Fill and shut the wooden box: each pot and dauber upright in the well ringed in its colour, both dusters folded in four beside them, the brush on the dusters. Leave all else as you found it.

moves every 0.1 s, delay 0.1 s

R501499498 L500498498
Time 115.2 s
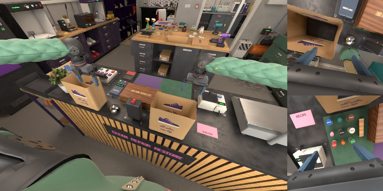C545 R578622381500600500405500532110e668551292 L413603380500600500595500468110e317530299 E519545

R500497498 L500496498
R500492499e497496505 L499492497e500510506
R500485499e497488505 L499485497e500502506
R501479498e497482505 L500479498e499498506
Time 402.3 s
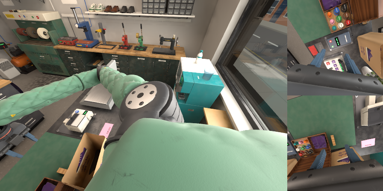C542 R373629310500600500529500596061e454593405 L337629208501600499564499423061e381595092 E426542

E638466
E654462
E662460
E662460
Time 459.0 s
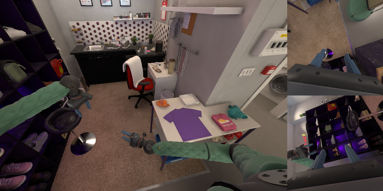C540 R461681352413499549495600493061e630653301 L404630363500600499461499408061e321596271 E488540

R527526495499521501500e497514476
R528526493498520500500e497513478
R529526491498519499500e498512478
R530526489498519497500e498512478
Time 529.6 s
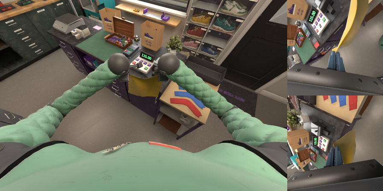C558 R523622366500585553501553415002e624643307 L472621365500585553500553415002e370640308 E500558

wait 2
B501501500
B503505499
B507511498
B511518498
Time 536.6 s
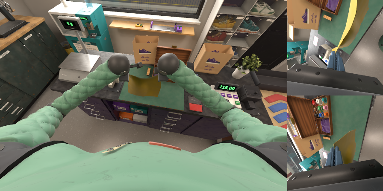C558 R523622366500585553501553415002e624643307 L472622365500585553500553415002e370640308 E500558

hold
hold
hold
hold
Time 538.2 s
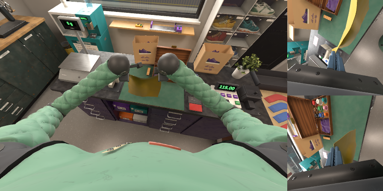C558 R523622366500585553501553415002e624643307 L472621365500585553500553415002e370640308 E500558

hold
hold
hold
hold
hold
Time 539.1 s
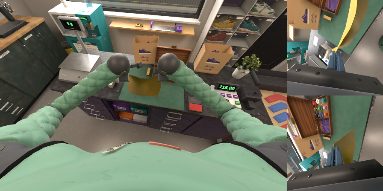C558 R523622366500585553501553415002e624643307 L472621365500585553500553415002e370640308 E500558

R501500504500496501500e514488503 L501500496500495500500e498494506
R501501507501494501500e518484503 L502501495500493500500e498491510
R502502508501492500500e519484503 L503502494500493500500e496486513
R501502508500491500500e516487501 L504502493500492500500e491474521
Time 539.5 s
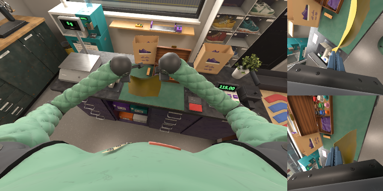C558 R524623369495585553508553416002e631637308 L473623364495585553508553416002e369636312 E500558

R501501509500491500500 L503501493500491500500e487461529
R500501509500490500500 L503501493500490500500e488456531
R500502509499490500500 L503502493499490500500e491454532
R500502509499490500500 L504502493499490499500e495455531
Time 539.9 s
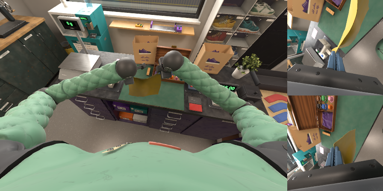C558 R524624373488585551520553417002e636634307 L475624361487584552520553418002e364618325 E500558

R500502509500490501500 L505502492499490499500e499458529
R500501509500490501500 L505501492499491500500e503460527
R499501509500490500500 L505500492499491500500e505462525
R498501508500490500500 L505501493499491499500e508466522
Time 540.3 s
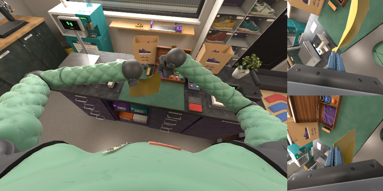C558 R524625378480585548533552421002e640631306 L477625358480585549532553422002e365601337 E500558

R498501508500491500500 L505501493499490499500e510469521
R498500508500491500500 L505500493499490500500e512469521
R498499509500490500500 L506500493499491500500e513472519
R498500508499490499500 L507500493499490499500e513476517
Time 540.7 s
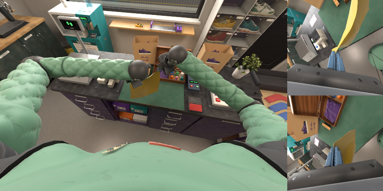C558 R523626382473586544544552427002e642628307 L479626356473585545544553427002e371587347 E500558

R497500507499490499500 L507500493498490499500e513481514
R496500507499490499500 L507500493498490499500e513485512
R496500507499490499500 L507501493498490499500e513486511
R496500507498491499500 L507500494498491498500e512487509
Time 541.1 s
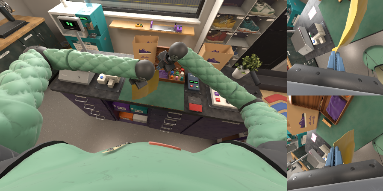C558 R522627386468587538555550433002e642625309 L483627353468587539555550433002e377580352 E500558

R496500507498490498500 L508500494498491498500e511484510
R495500506498490498500 L507500494498490498500e511482510
R495499506498491498500 L508500493497490497500e510481509
R496500505498491498500 L509500494497491497500e509482508
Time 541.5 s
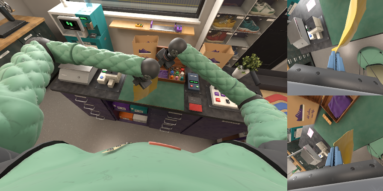C558 R520627389466589530566546440002e641623313 L486627351466589531566546441002e383572357 E500558

R496500505498490497500 L509500495498491497500e510484507
R496499505498490497500 L509500494498490497500e510482507
R495499505498490497500 L509500494498490497500e510481507
R495499505498491497500 L510499495498490497500e510480507
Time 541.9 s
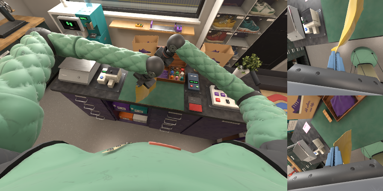C558 R519628392465591522576541450002e639620317 L491628349465591523576542450002e388565360 E500558

R495499505499491497500 L510499496498490497500e511480506
R496499505499490497500 L510499496498491497500e509479506
R495499505499490497500 L510500495498491496500e509478505
R495500504498491497500 L510500496499490496500e508482504
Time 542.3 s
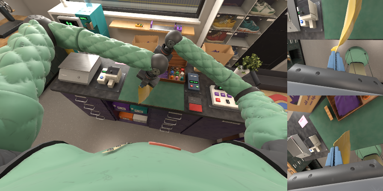C558 R517628394467593515584536461002e636618322 L496628348467593515584537460002e393554363 E500558

R495498505499490497500 L510498497499490497500e507491503
R495500504499490497500 L511500495498490497500
R495498504499491496500 L511499496499491496500
R495499504499491496500 L510500497499491496500
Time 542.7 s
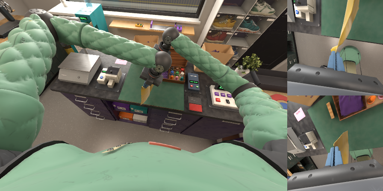C558 R516629397470595509591531473002e632615327 L501629347469595509591532473002e396554364 E500558

R496499503499492497500 L508499498499492497500
R497499502500494498500 L507499497500494498500
R497498501500496499500 L505499497500496498500
R498498500500498499500
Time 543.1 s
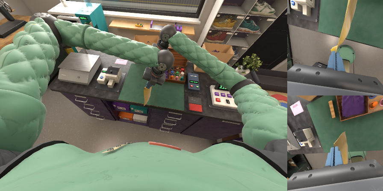C558 R515629398472596505594528482002e631613329 L505629346472596505594528482002e398556364 E500558

hold
hold
hold
hold
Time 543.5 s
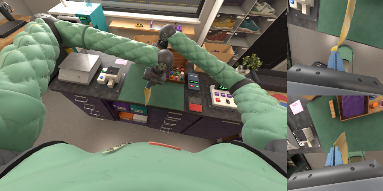C558 R515629398473596505594528482002e630613330 L504629346473596505594528482002e398556364 E500558

hold
hold
R497498498 L498499498
hold
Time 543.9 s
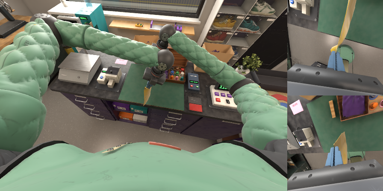C558 R514629398473596505594528482002e630613330 L504629346473596505594528482002e398556364 E500558

L498499499
hold
hold
hold
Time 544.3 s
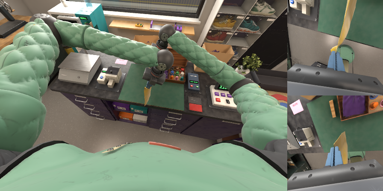C558 R514629398473596505594528482002e630613330 L504629346473596505594528482002e397556364 E500558

hold
hold
hold
hold
R497502499 L497502499500499499500
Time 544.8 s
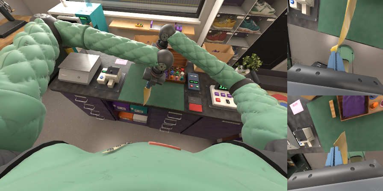C558 R514629398473596505594528482002e630613330 L504629346473596505594528482002e397556364 E500558

R495506500 L495506499
R493509501501500499500 L493509499
R491510502 L492510500
R489511502500500499500 L490510501500500499500
